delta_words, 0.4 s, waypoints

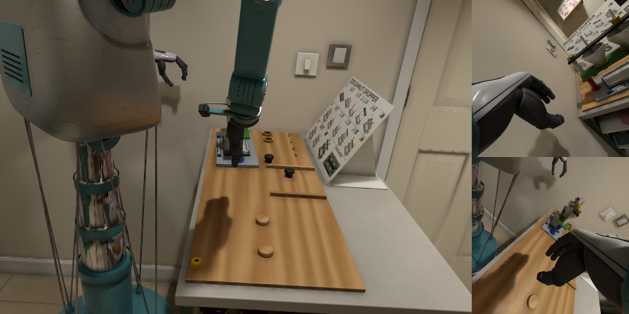R 22 362 813, 1 100 0, 1 0 100, 39, tips 15 20 125, 21 74 125, 4 74 125. L -204 320 1405, 39 91 16, -85 42 -33, 39, tips 15 -20 125, 21 -73 126, 4 -74 125. Base. Camera 532, 3 41 91, 100 -7 0

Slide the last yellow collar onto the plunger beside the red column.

R left 47 down 56 near 133 tipnear 1 ccw 11 tipleft 1 open 1t500500500i500500500m500500500 L right 0 open 1t500500500i500500499m500500500 B500500500
